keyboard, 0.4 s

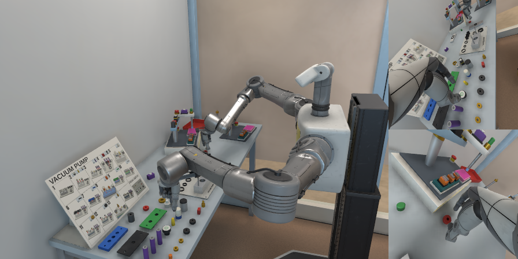R 27 764 1658, 0 100 2, -24 -2 97, 22, tips 15 24 123, 17 78 124, 7 47 80, -11 44 71. L -111 651 944, 0 100 0, 31 0 -95, 18, tips 15 -27 134, 17 -75 135, 7 -47 80, -11 -44 71. Base. Camera 1583, -2 36 93, 100 5 0

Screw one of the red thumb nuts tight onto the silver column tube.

R> f8
